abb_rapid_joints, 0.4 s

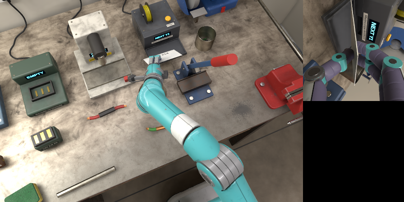R joints -17 41 69 -79 51 57, 682 48 85, 74 -42 -52, 57 0 82, 0, tips 0 -6 121, 10 6 123, -10 6 123. Torso joints 528. Camera 260 242 880, 34 -14 -93, -38 -92 0
MoveAbsJ [-17.5,40.8,69.4,-78.5,50.6,57.0], vmax, fine, tool0;
g_MoveTo 0.0;
Set_thumb [0.0,-5.8,121.3];
Set_index [9.7,6.2,122.8];
Set_middle [-9.7,5.8,122.8];
Set_torso [527.7];

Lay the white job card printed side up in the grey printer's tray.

MoveAbsJ [-16.2,41.7,68.7,-78.5,49.0,57.2], vmax, fine, tool0;
Set_thumb [0.0,5.1,115.6];
Set_index [9.7,-2.5,118.8];
Set_middle [-9.7,-3.3,118.4];
